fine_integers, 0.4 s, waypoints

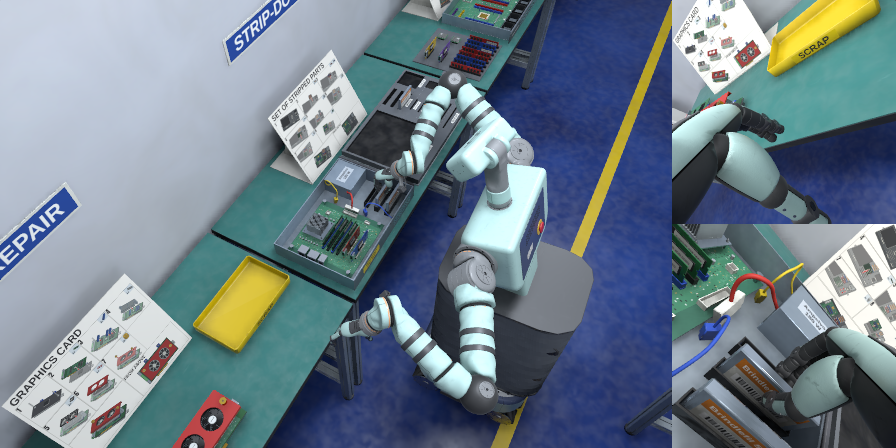R 488 -73 62, 0 0 -100, 100 -3 0, 7, tips 13 28 104, 18 49 106, 3 48 106. L 319 489 112, 0 0 -100, -87 -50 0, 81, tips 13 10 103, 18 -89 104, 3 -90 105. Base. Camera -15 1029 1511, 32 -50 -80, -88 -47 -6
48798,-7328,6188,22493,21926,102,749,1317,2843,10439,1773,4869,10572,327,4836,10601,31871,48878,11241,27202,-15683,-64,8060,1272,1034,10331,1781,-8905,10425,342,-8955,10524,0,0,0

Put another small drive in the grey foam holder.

48774,-7325,6182,22495,21928,97,0,1509,5051,9499,1688,3283,9893,418,3921,10164,31859,48890,11237,27204,-15684,-56,8060,1268,1034,10331,1784,-8905,10425,342,-8955,10524,9,-21,4
